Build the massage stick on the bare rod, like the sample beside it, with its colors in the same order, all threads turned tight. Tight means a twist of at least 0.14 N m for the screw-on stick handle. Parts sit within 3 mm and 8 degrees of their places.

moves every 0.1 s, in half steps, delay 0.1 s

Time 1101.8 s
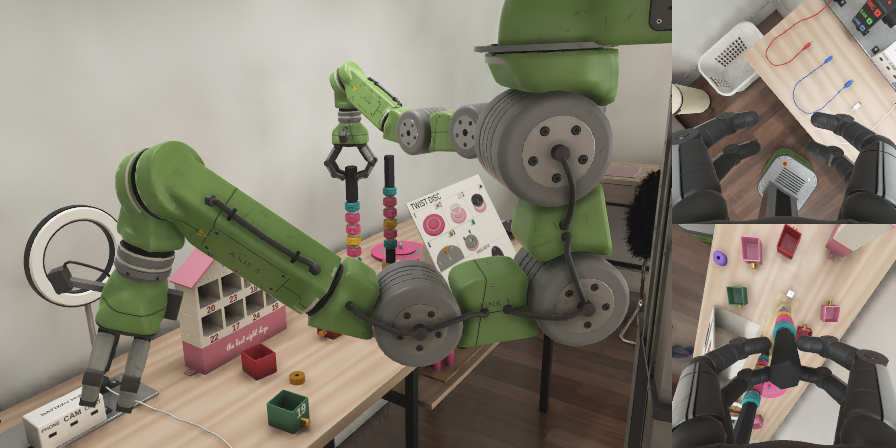C517 R507583623500600500401500511024t518480631i518520631m482520631r482480630e548544562 L434591396466594494482500598052t518534633i518467633m482466633r482534633e522572400

R504498495500394500500
R502496496500396500500
R502498496500396500500
R502496496502394501500e498498499 Le497498501
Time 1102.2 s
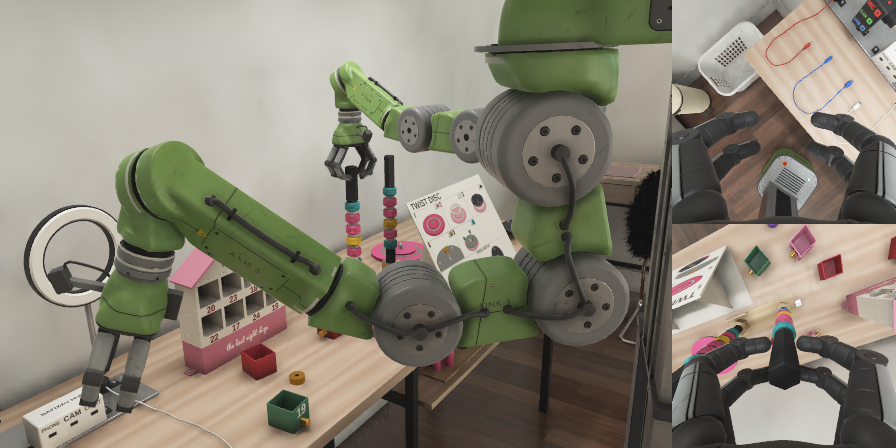C517 R508583623500600499421500439024t518480631i518520631m482520631r482480630e548542561 L434591396466594494482500598052t518534633i518467633m482466633r482534633e522572400

R502498495502394501500
R502498495500396500500
R502498496500396500500
R502496496499396502500
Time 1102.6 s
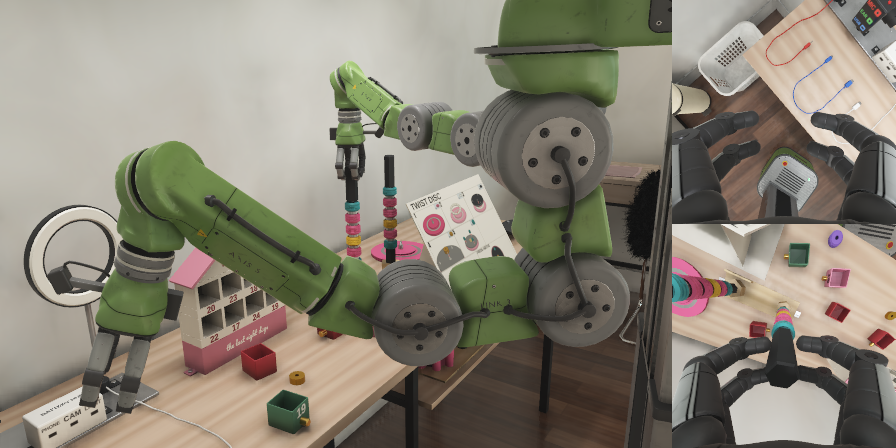C517 R508583623500600500487500401024t518480631i518520631m482520631r482480630e548541561 L434591396466594494482500598052t518534633i518467633m482466633r482534633e522572401

R503496497501396503500
R503498497502396501500
R502498495502396501500
R502498495500394500500
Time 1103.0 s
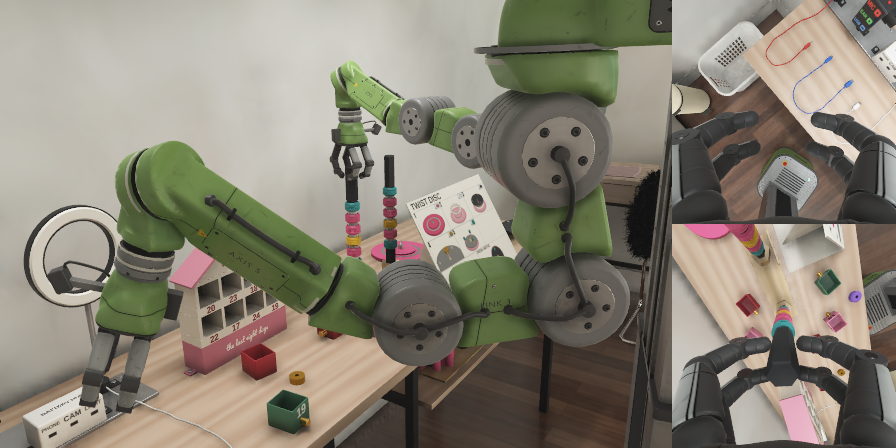C517 R508583623500600500567500426024t518480631i518520631m482520631r482480630e549537560 L434591396466594494482500598052t518534633i518467633m482466633r482534633e522572400

R503498497500396500500
R502496496502396501500
R502498496502396501500e499494497 Le497498501
R502498496500396500500e498496499
